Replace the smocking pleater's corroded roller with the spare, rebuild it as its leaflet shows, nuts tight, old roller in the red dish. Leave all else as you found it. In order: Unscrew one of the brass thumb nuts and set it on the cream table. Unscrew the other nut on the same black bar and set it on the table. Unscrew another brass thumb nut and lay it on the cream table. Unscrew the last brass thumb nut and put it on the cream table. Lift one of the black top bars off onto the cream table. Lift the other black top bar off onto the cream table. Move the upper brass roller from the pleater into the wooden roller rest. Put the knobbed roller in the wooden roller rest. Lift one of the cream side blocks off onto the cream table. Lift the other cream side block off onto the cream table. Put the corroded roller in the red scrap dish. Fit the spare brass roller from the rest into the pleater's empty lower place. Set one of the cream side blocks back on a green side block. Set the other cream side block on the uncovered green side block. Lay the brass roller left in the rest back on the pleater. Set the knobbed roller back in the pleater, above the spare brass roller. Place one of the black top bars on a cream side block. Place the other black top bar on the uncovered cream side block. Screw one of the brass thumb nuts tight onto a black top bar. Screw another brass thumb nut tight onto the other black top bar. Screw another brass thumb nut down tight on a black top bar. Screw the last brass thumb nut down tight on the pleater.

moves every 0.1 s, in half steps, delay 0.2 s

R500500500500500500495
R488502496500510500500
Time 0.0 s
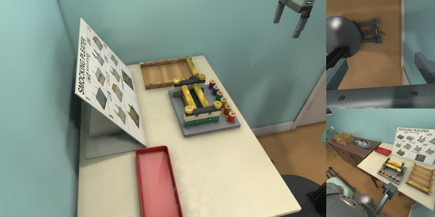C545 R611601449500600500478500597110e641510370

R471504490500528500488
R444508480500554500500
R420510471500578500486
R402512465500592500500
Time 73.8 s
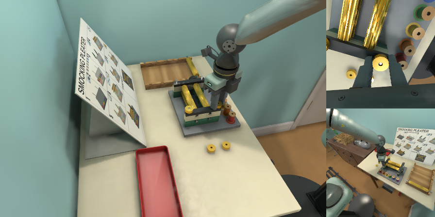C545 R542632381500600500557500582025e611520358

R500500500500382500500
R501500502500382500500
R501500502500382500500
R501500502500382500500
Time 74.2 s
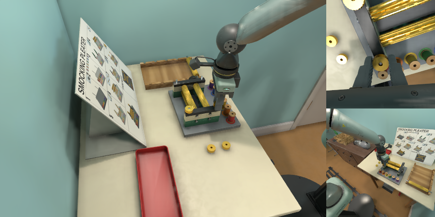C545 R542632381500600500471500596025e613520364

R501500502500382500500
R501500502500382500500
R501500502500382500500
R501498502500382500500
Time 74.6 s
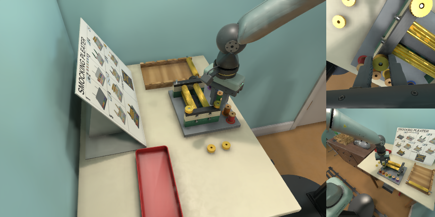C545 R542632381500600500407500536025e614520369

R501498502500382500500
R501498502500382500500
R501498502500382500500
R501498502500384500500
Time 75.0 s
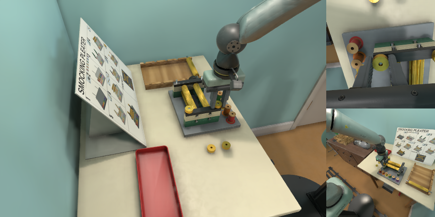C545 R542632381500600500408500460025e615521375

R498498501500390500500
R498498501500432500500
R498498501500478500500
R498498501500496500500
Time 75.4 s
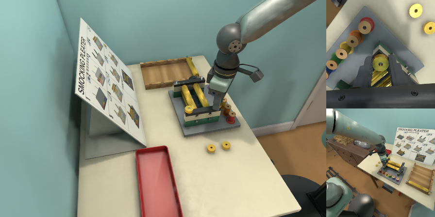C545 R542632381500600500469500405025e616522381

hold
hold
R500500500500552500510
R500500500500602500500
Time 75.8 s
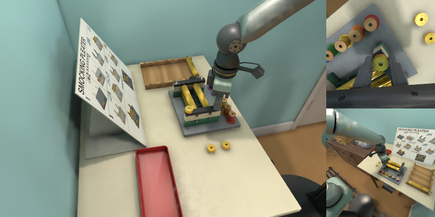C545 R542632381500600500472500404025e616522381

R500500500500618500500
R500500500500618500500
R500500500500618500500
R500500500500618500500
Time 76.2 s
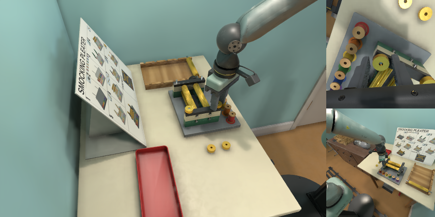C545 R542632381500600500410500456035e615520375

R500500500500618500500
R500500500500618500500
R500500500500616500500
R500500500500618500500
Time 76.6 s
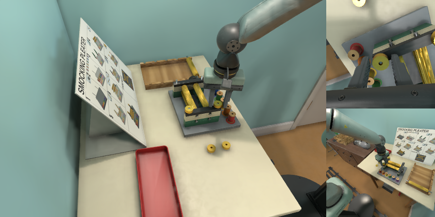C545 R542632381500600500405500532035e614520369

R500500500500618500500
R500500500500618500500
R500500500499618498500
R499500498499618498500
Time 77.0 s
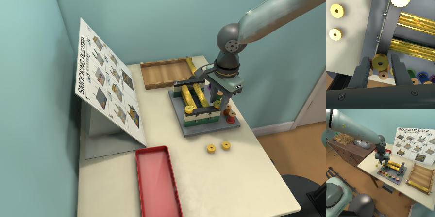C545 R542632381499600500466500594035e613520363

R500500500500618500500
R500500500500618500500
R500500500500618500500
R500500500500618500500
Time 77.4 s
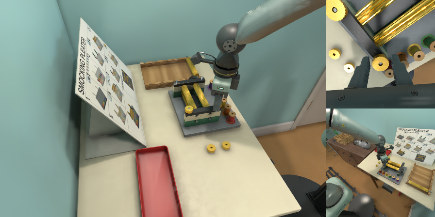C545 R542632381500600500553500585035e611520358

R500500500500616500500
R500500500500616500500
R500500500500618500500
R500500500500618500500
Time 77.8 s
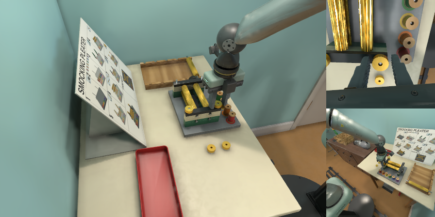C545 R542632381500600500600500501035e610521351

R500502500500618500500
R500500500500602500465
R500500500500518500500
R500500500500428500500
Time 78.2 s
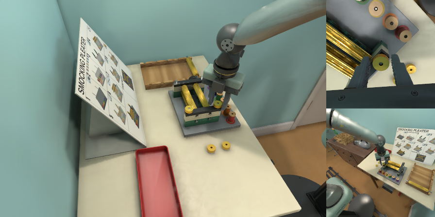C545 R542632381500600500572500431029e608523345

R500500500500388500500
R500500500500382500500
R500500500500382500500
R500498500500382500500
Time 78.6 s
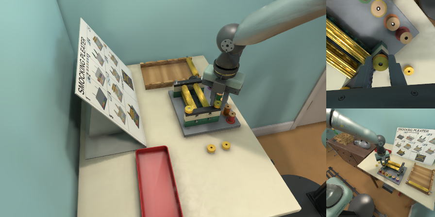C545 R542632381500600500599500485023e609521350

R500498500500382500500
R500498500500382500500
R500498500500382500500
R500498500500382500500
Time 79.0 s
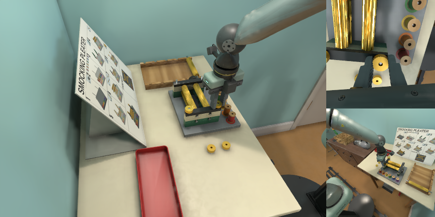C545 R542632381500600500574500568023e611520357

R500498500500382500500
R500498500500382500500
R500498500500382500500
R501498502500382500500
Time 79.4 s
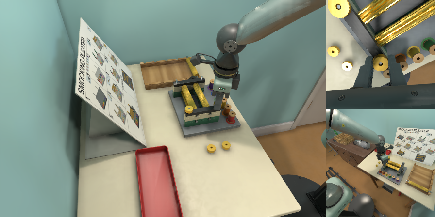C545 R542632381500600500504500600023e613520362

R501498502500382500500
R501498502500382500500
R501498502500382500500
R501498502500382500500
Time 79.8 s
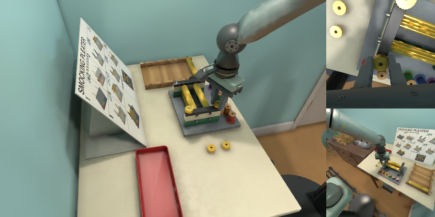C545 R542632381500600500424500565023e614520368

R501498502500382500500
R501498502500382500500
R501498502500384500500
R501498502500382500500
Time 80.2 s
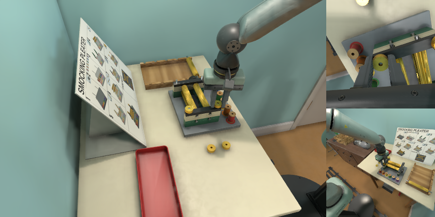C545 R542632381500600500402500481023e615520374

R500498500500382500500
R500498500500390500500
R500498500500432500500
R500498500500476500500
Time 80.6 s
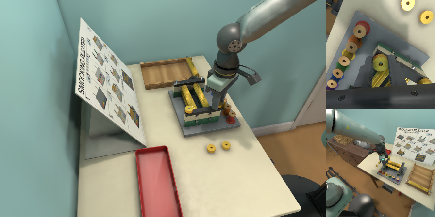C545 R542632381500600500453500412023e616521380

hold
hold
R500498500500550500512
R500500500500600500500
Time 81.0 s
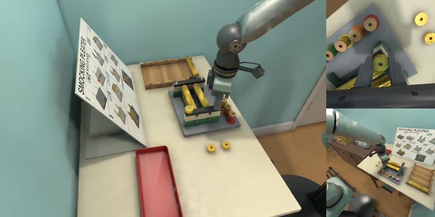C545 R542632381500600500471500404023e616522381

R500500500500618500500
R500500500500618500500
R500500500500618500500
R500500500500618500500
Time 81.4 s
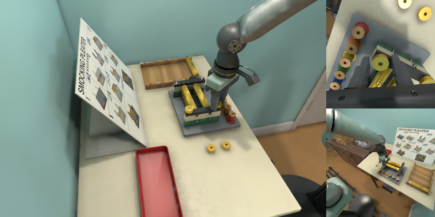C545 R542632381500600500416500446035e615520375

R500500500500618500500
R500500500500618500500
R500500500500618500500
R500500500499618498500
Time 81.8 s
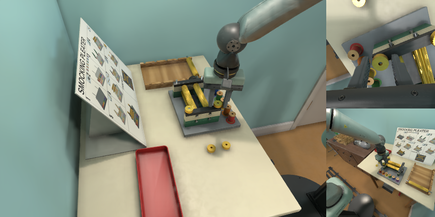C545 R542632381499600500405500532035e614520369

R500500500499618498500
R500500500500618500500
R500500500500618500500
R500500500500616500500
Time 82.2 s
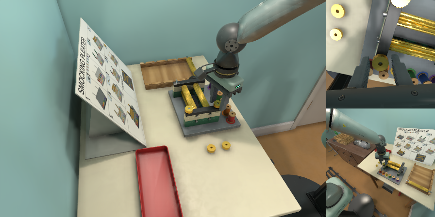C545 R542632381500600500477500597035e613520363

R500502500500618500500
R502500499500618500500
R500500500500616500500
R500500500500618500500
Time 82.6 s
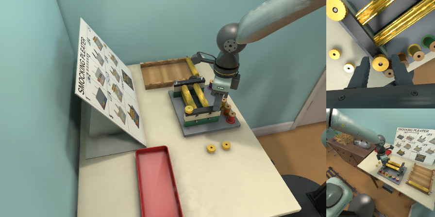C545 R542632381500600500553500585035e612520357

R500500500500618500500
R500500500500618500500
R500500500500618500500
R500500500500616500500
